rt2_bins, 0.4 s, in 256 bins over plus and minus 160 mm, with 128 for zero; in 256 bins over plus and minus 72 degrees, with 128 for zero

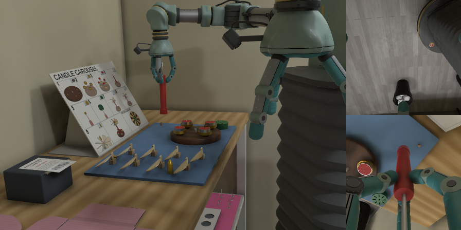R 430 -622 200, 0 0 -100, -37 -93 0, 18, tips 0 -16 145, 15 8 146, -15 9 146. L 347 289 255, 0 0 -100, 0 -100 0, 142, tips 0 82 147, 71 -41 147, -71 -41 147. Base. Camera 590 781 389, -13 -96 -23, -99 15 -4

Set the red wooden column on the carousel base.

0 102 182 134 128 128 201 210 128 128 128 128 128 128 128 128 128 128 128 128 128 128 128 0 128 128 128 128 128 128 128 128 128 128 128 128
